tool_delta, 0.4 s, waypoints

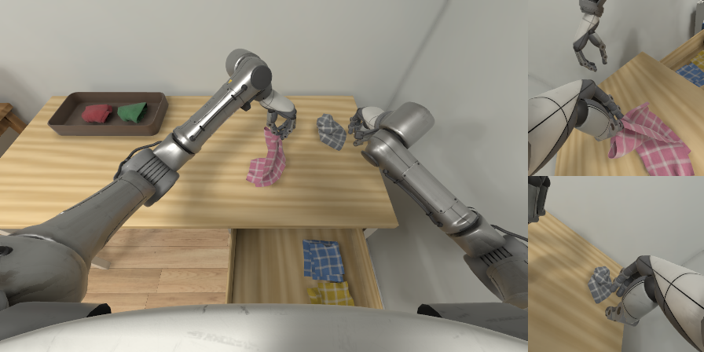R 288 517 498, 0 98 17, 0 -17 98, 28, tips 15 29 134, 25 73 136, 7 73 135, -11 73 131. L 46 518 509, -6 100 0, -100 -6 0, 0, tips 18 -48 132, 25 -62 135, 7 -60 134, -11 -57 131. Base. Head 0 56. Camera 1520, 0 83 56, 100 0 0

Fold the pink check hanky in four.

R500500500500500500499t500500500i500500501r500500500 L497475519499500500500t500492497i499506498m500501500r500500500 B500500500
